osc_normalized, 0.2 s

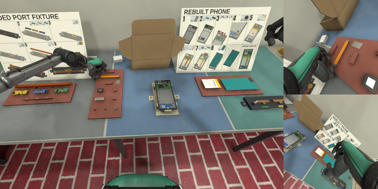R 433 -358 291, -1 0 -100, 98 17 -1, 24, tips 17 20 106, 16 73 108, 6 44 74, -10 40 66, -21 39 59. L 635 223 3, 3 -2 -100, -87 50 -3, 12, tips 17 -28 106, 17 -66 108, 6 -43 74, -10 -40 66, -22 -39 59. Base. Head 0 45. Camera 139 0 493, 60 0 -80, 0 -100 0

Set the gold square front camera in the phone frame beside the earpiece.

[0.000, 0.000, 0.000, 0.000, 0.000, 0.000, 0.51, 0.000, 0.000, 0.000, 0.000, 0.000, 0.000, 0.000, 0.000, 0.000, 0.000, 0.000, 0.000, 0.000, 0.000, 0.000, 0.002, -0.001, 0.010, 0.000, 0.000, 0.000, 0.74, 0.000, 0.000, 0.000, 0.000, 0.000, 0.000, 0.000, 0.000, 0.000, 0.000, 0.000, 0.000, 0.000, 0.000, 0.000, 0.000, 0.000, 0.000, 0.000, 0.000]
